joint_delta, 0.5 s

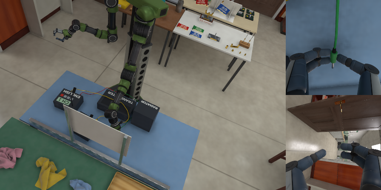R joints 26 -10 125 0 -80 -1, 528 -432 287, 87 -41 -26, 24 -11 96, 32, tips 0 -25 129, 12 24 131, -12 24 131. L joints 34 27 49 -39 -62 -98, 519 585 21, 6 -1 -100, -18 98 -2, 11, tips 0 15 128, 12 -13 130, -12 -13 130. Torso joints 738. Base. Camera 1024 1222 1631, -47 -41 -78, -79 59 16

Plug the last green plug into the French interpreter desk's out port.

Rt500500500i500499500m500499500 L500491530507483485489t500497499i500502499m500502499 B500500500
